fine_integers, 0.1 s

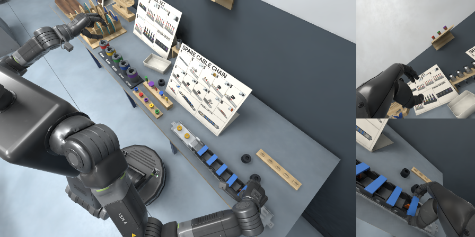R 167 -680 67, 0 0 -100, 94 -35 0, 53, tips 15 12 124, 24 80 125, 6 80 125, -10 43 56, -22 42 51. L 468 198 341, 68 -19 -71, -68 19 -71, 41, tips 15 -19 124, 24 -75 125, 6 -74 125, -10 -40 66, -22 -39 59. Base. Camera 6 -483 817, 39 25 -88, 48 -88 -3
16687,-68021,6713,-25796,-17926,-44,5290,1493,1208,12410,2374,8000,12531,604,7995,12530,-993,4345,5560,-2190,4217,5095,46752,19820,34054,-15396,20206,-8425,4078,1526,-1886,12410,2363,-7483,12491,630,-7445,12519,-1018,-3988,6604,-2169,-3896,5943,0,0,0

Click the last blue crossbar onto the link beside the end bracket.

16921,-67962,6514,-25796,-17928,-47,3796,1554,3012,12144,2336,7105,12442,643,6982,12333,-1005,4373,5541,-2153,4216,5095,46747,19812,34059,-15397,20206,-8426,4102,1542,-1840,12404,2361,-7487,12488,610,-7524,12515,-1033,-3985,6519,-2160,-3905,5957,2,13,-1
